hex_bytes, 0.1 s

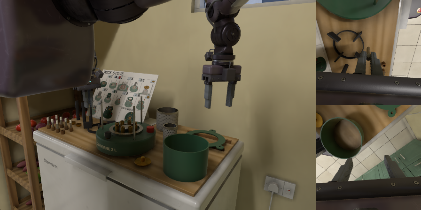R 196 164 660, 0 100 0, 94 0 35, 69. L -307 247 930, 0 100 0, -65 0 -76, 9. Base. Camera 407, 0 25 97, 100 -2 0

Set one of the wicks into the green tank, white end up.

8008008008008008005EF90276C7C57FE8008A3EE4800800800
